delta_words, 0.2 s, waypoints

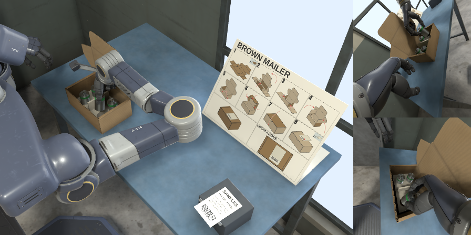R -268 948 943, -23 96 -16, -11 14 99, 26, tips 16 26 124, 23 66 125, 5 68 125, -10 43 56, -22 42 51. L -503 939 1097, 19 97 15, -98 18 12, 45, tips 15 -17 125, 24 -77 125, 6 -77 126, -10 -40 66, -21 -39 60. Base. Camera 1864, 0 75 67, 100 0 0

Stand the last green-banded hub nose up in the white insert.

R right 1 down 19 away 1 tipaway 0 close 15t502538483i497481493m500479490r500500500l500500500 L near 1 open 1t500500500i500500500m500500500r500500500l500500500 B500500500
